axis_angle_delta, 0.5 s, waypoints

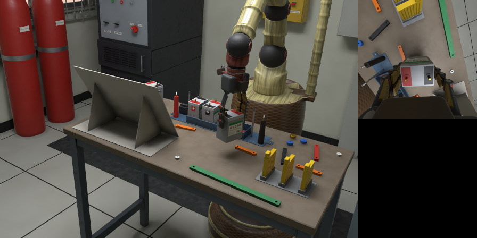R 622 13 141, 1 -1 -100, 90 -44 1, 78. Base. Camera 1799 413 713, -80 -42 -42, -47 88 2

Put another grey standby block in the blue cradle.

position: -11.5 -3.7 2.3; rotation: 0.01 0.05 1.00 16.0; gripper: 6.4
base: 0.0 0.0 0.0
